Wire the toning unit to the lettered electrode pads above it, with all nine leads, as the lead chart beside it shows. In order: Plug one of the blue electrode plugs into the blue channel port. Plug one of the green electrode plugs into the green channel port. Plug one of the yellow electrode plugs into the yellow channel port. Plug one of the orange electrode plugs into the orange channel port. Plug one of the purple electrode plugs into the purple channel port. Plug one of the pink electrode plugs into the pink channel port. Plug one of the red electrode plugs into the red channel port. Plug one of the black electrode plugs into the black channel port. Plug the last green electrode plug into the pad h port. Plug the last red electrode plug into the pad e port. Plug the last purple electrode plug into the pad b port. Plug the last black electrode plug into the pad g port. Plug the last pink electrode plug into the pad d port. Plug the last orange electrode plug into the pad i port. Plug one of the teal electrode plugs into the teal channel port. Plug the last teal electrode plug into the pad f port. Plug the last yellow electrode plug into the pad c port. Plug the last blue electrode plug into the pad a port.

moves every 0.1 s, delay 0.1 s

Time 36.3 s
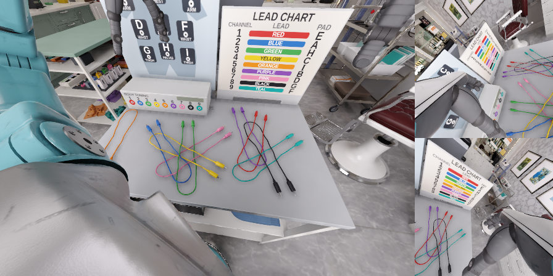C550 R552515302500600500568500573096t515488623i521606624m504606625e579486228 L463526343500600499432499427096t515512623i521394624m504394625e401533323 E543550

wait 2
R500501500 L500501500
Re501497499 Le500500500
Re501494499 Le499499500
R500500500e501493498 L500500500e499499499
Re502493498 Le499500499
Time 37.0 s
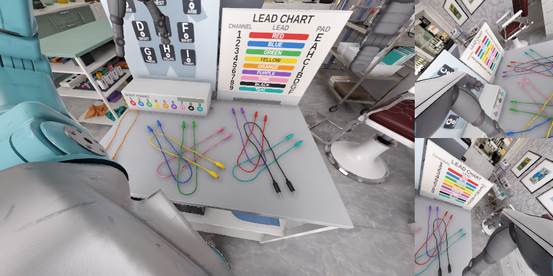C550 R553517302500600500568500573096t515488623i521606624m504606625e580487228 L464528344500600499432500427096t515512623i521394624m504394625e401535324 E543550

Re502491498 Le499500499
Re502489498 L500501500e500500499
R500501500e501489498 L500501500e500500498
Re501489498 Le500500497
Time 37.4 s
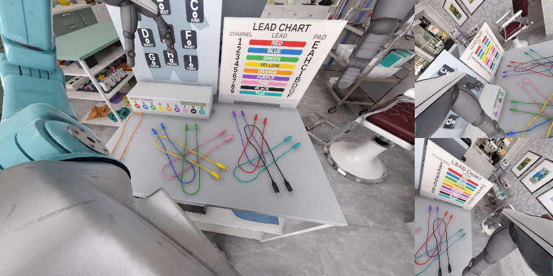C550 R555523305500600500568500573096t515488623i521606624m504606625e583490230 L466535346500600499432499427096t515512623i521394624m504394625e403541326 E543550

Re501488498 Le500500497
Re501487498 Le501500496
Re501487498 Le501500495
Re500487498 Le501500494
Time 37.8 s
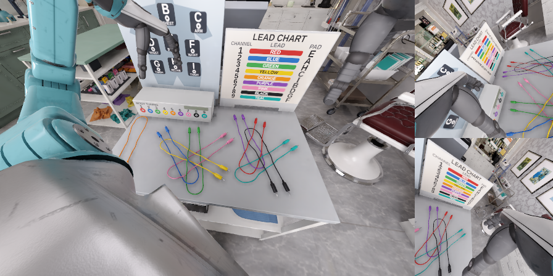C550 R558532308500600500568500573096t515488623i521606624m504606625e586493231 L469543349500600499432499427096t515512623i521394624m504394625e406550327 E543550

Re500487498 Le501500494
Re500488499 Le501499493
Re500488499 Le501499492
Re500487499 L500499500e501499492
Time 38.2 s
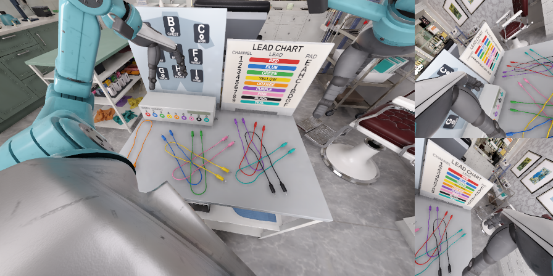C550 R560542310500600500568500573096t515488623i521606624m504606625e588497234 L471553352500600499432499427096t515512623i521394624m504394625e409559327 E543550

Re500487499 Le501498491
R500500500e500487499 Le500498490
Re499489500 Le500498490
R500500500e500491500 Le500498492
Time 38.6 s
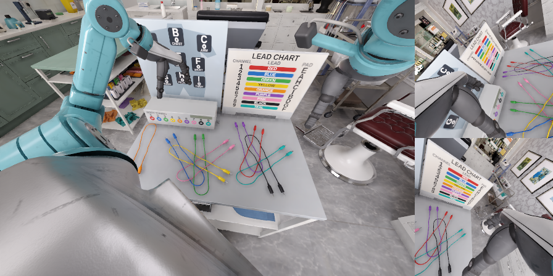C550 R563551313500600500568500573096t515488623i521606624m504606625e590500236 L474562354500600499432499427096t515512623i521394624m504394625e411567326 E543550

R500499500e500492500 Le499497493
Re500494500 L500499500e499497495
Le500498496
L500499499
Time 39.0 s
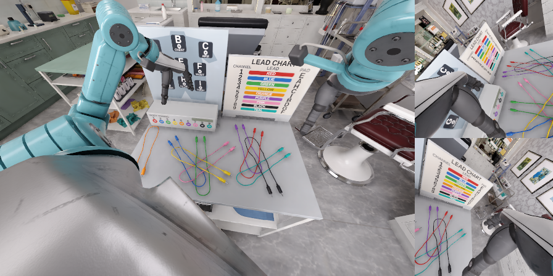C550 R564557314500600500568500573096t515488623i521606624m504606625e591503237 L475567356500600499432499427096t515512623i521394624m504394625e412572324 E543550

hold
hold
hold
hold
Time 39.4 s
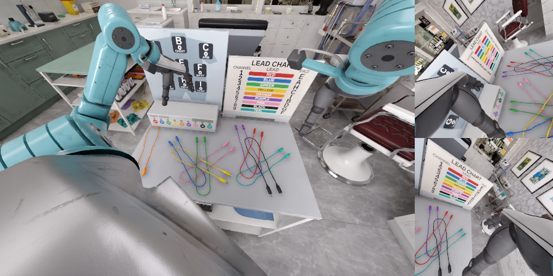C550 R564558315500600500568500573096t515488623i521606624m504606625e592503237 L475568356500600499432499427096t515512623i521394624m504394625e413573324 E543550

Lm500503500
R500499500 Li498500500m500520498
Li496500500m500547483
Li495500500m502556459
Lm502540454
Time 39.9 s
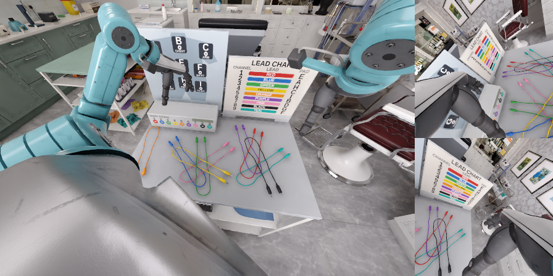C550 R564557315500600500568500573096t515488623i521606624m504606625e592503237 L475568356500600499432499427091t515512623i519394624m504417622e413573324 E543550

Li498500500m502516467
hold
Lm500500495
R500500499t500501500i500499500m500499500 Lt500499500i499501500
